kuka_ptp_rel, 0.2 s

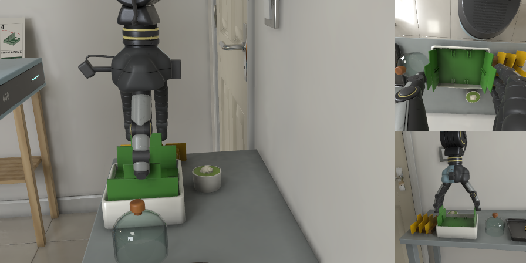R joints 52 24 25 127 -20 36 -103, 480 -250 115, -5 0 -100, -2 100 0, 151, tips 0 -88 177, 30 86 179, 0 86 178, -30 86 179. Torso joints 475. Camera 556 -986 384, 2 95 -32, 100 -4 -4

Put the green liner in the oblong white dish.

PTP_REL {A1 0.51, A2 0.65, A3 -0.30, A4 1.31, A5 -0.41, A6 -3.21, A7 -0.23}
GRIP(136.0)
